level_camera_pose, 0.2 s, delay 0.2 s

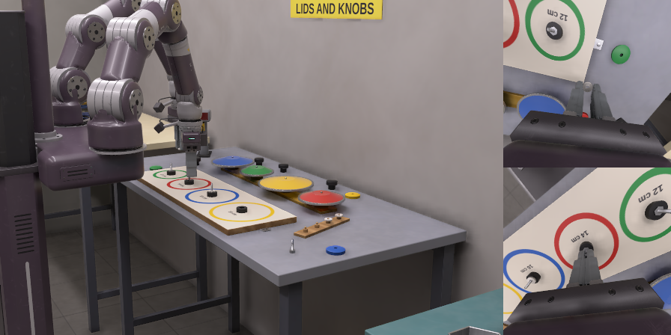R -176 462 1852, 0 100 0, -16 0 99, 3. L -224 428 2073, 0 100 0, -57 0 82, 18. Base. Camera 512, 0 24 97, 100 1 0
R456616713500600500484500599003 L444607768500600500443500582018 B500500500

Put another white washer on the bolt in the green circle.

R456616713500600500484500599019 L444607768500600500443500582013
